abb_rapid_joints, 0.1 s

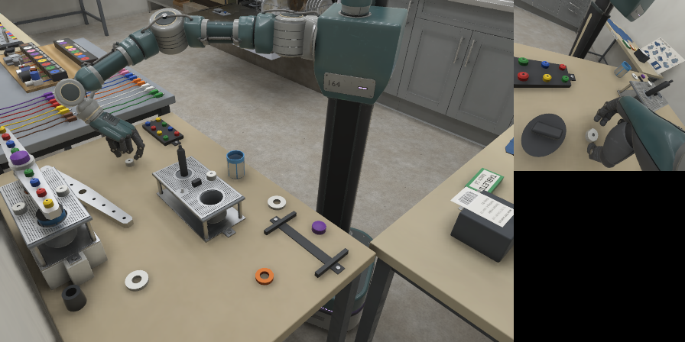R joints 97 76 -119 56 131 -98 -134, 383 -539 838, -1 1 -100, -32 95 1, 39, tips 14 20 124, 24 74 126, 7 74 126, -10 40 66, -22 40 59. Torso joints 626. Base. Camera 1062 175 1458, -73 -33 -60, -40 91 -1
MoveAbsJ [96.5,76.5,-118.9,55.9,131.2,-98.5,-134.2], vmax, fine, tool0;
g_MoveTo 39.1;
Set_thumb [14.4,19.6,123.8];
Set_index [23.9,73.6,125.6];
Set_middle [6.6,73.8,125.6];
Set_ring [-10.0,40.3,66.1];
Set_little [-21.6,39.5,59.4];
Set_torso [626.1];
Set_base [0.0,0.0,0.0];

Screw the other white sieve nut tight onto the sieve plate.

MoveAbsJ [95.8,76.2,-118.9,55.7,131.5,-98.0,-134.5], vmax, fine, tool0;
g_MoveTo 39.0;
Set_thumb [14.5,19.7,123.8];
Set_index [23.8,74.0,125.7];
Set_middle [6.6,73.8,125.7];
Set_ring [-10.0,40.3,66.2];
Set_little [-20.9,39.6,58.7];
